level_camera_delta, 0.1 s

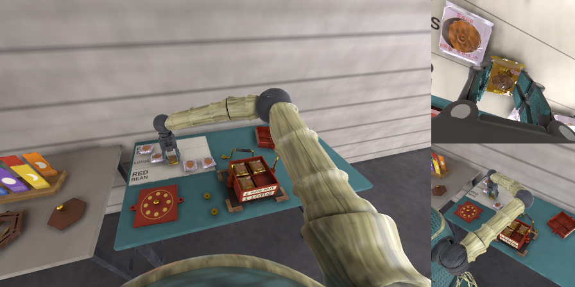R -241 659 627, 0 100 1, 93 -1 36, 51. Base. Head -10 41. Camera 694, 0 66 75, 100 0 0

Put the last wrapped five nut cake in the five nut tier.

R499493500500500500496 B500500500 E501500
